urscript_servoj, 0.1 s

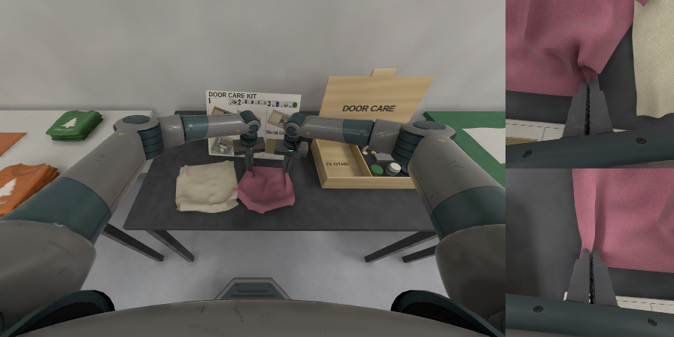R joints 74 28 -97 85 -104 75 -113, 645 -156 14, 1 0 -100, 14 99 0, 3. L joints 75 11 -97 73 -103 76 -107, 658 16 14, 1 0 -100, -17 99 0, 2. Torso joints 763. Base. Head 0 52. Camera 130 -1 682, 61 0 -79, 0 -100 0
servoj([1.2964, 0.4960, -1.6862, 1.4827, -1.8075, 1.3081, -1.9660]) # right
rq_move(249) # right
servoj([1.3004, 0.1998, -1.6903, 1.2694, -1.7890, 1.3296, -1.8591]) # left
rq_move(250) # left
set_torso([0.763])
set_base([0.000, 0.000, 0.0000])
set_head([0.0001, 0.9059])

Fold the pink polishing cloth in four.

servoj([1.2931, 0.4951, -1.6876, 1.4815, -1.8085, 1.3057, -1.9659]) # right
rq_move(244) # right
servoj([1.2979, 0.1984, -1.6917, 1.2683, -1.7893, 1.3281, -1.8578]) # left
rq_move(255) # left
set_torso([0.764])
set_base([0.000, 0.000, -0.0001])
